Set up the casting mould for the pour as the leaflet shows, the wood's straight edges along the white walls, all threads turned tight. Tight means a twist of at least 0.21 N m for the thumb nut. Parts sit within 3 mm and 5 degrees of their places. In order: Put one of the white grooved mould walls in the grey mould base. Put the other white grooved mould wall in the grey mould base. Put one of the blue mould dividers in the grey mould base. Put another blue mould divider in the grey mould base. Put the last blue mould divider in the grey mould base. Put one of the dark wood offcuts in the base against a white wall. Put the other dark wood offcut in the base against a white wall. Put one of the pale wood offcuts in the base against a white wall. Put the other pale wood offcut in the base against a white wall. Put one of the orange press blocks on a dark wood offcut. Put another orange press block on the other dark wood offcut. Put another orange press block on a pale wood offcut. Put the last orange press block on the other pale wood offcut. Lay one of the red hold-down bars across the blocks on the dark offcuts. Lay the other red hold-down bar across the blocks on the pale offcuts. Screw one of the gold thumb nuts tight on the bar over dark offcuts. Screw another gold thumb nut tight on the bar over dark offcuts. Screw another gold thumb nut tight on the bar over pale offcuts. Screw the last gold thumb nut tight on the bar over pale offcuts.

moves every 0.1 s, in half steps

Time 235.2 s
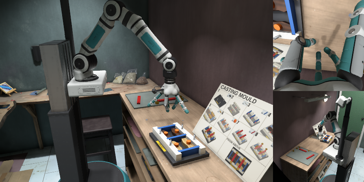C519 R540622514500600499555501584035t500474647i612464630m515521647r485521647l389464631e469489535

R493504598502580499500
R494504598502582499500i501500499
R498504596502582499500
R500506596502580499500
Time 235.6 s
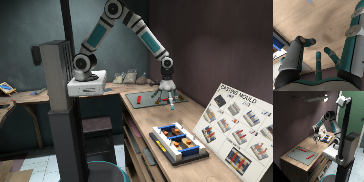C519 R540623536500600499593500536035t500474647i612464630m515521647r485521647l389464631e469487544

R500506596502580499500
R502508595502580499500
R504510594502580499500i502499498
R505510598502578499500
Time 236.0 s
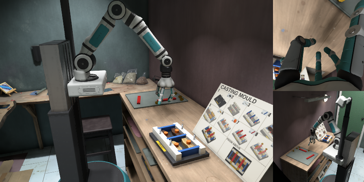C519 R541625558500600499597500476035t500474647i612464630m515521647r485521647l389464631e470488554

R508510601502578499500
R511512602502578499500
R513518608504578499500
R516520611504578499500
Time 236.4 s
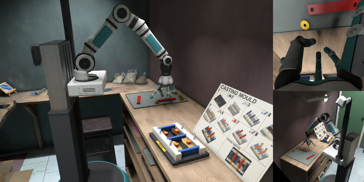C519 R544629581500600499567499426035t500474647i613463629m515521647r485521647l389464631e474492564

R521526613502574499500
R522532609502568499500
R518538585502548499500
R512540553502524499500
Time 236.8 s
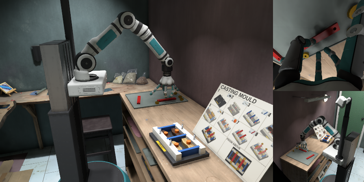C519 R549636601500600499532499405035t500474647i613463629m515521647r485521647l389464631e480502576

R506526523502510499500
R501508504
hold
hold
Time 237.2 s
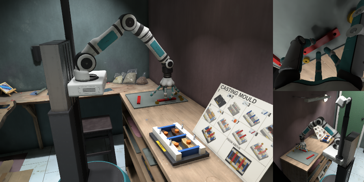C519 R550639605500600500528500404035t500474647i613463629m515521647r485521647l389464631e482505578

hold
hold
hold
R498498494
